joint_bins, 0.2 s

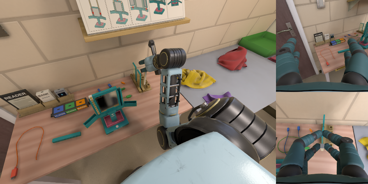R joints 12 1 27 140 8 -102 79, 464 -383 237, 76 -16 -63, -21 -98 1, 0, tips 19 -5 130, 19 8 131, -19 11 132, -19 -11 132. L joints -10 14 72 123 -73 94 -148, 336 425 294, 84 -54 -7, -54 -83 -16, 112, tips 19 66 131, 19 -66 131, -19 -66 131, -19 66 131. Torso joints 657. Base. Head -39 50. Camera 111 -48 594, 50 -41 -76, -63 -78 0

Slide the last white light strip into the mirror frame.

140 134 137 126 156 106 113 0 128 128 128 128 128 128 128 128 128 128 128 128 128 128 128 128 128 128 128 255 128 128 128 128 128 128 128 128 128 128 128 128 128 128 128 128 128 128
